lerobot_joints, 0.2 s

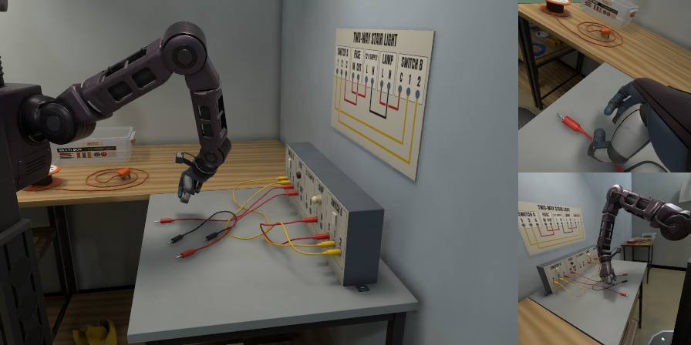R joints -5 125 -60 120 24 34 67, 239 -351 862, -20 31 -93, 87 49 -3, 12, tips 14 22 90, 14 57 91, 6 36 62, -8 34 55, -18 33 50. Torso joints 601. Base. Camera -782 -731 1309, 93 15 -32, 16 -99 0
{"j1.pos": -4.6, "j2.pos": 124.9, "j3.pos": -60.4, "j4.pos": 120.2, "j5.pos": 23.8, "j6.pos": 34.1, "j7.pos": 67.5, "grip.pos": 15, "thumb_x.pos": 14.4, "thumb_y.pos": 21.6, "thumb_z.pos": 90.3, "index_x.pos": 14.5, "index_y.pos": 56.8, "index_z.pos": 91.4, "middle_x.pos": 5.6, "middle_y.pos": 36.3, "middle_z.pos": 62.1, "ring_x.pos": -8.4, "ring_y.pos": 33.6, "ring_z.pos": 55.3, "little_x.pos": -17.9, "little_y.pos": 32.6, "little_z.pos": 49.7, "t1.pos": 600.8, "forward.pos": 0.0, "left.pos": 0.0, "turn_left.pos": 0.0}

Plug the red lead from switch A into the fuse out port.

{"j1.pos": 1.3, "j2.pos": 122.9, "j3.pos": -65.9, "j4.pos": 122.7, "j5.pos": 28.9, "j6.pos": 29.2, "j7.pos": 65.1, "grip.pos": 16, "thumb_x.pos": 14.6, "thumb_y.pos": 22.0, "thumb_z.pos": 90.3, "index_x.pos": 14.5, "index_y.pos": 56.8, "index_z.pos": 91.4, "middle_x.pos": 5.6, "middle_y.pos": 36.3, "middle_z.pos": 62.2, "ring_x.pos": -8.4, "ring_y.pos": 33.9, "ring_z.pos": 55.4, "little_x.pos": -17.7, "little_y.pos": 32.7, "little_z.pos": 49.6, "t1.pos": 600.8, "forward.pos": 0.1, "left.pos": -0.1, "turn_left.pos": 0.0}
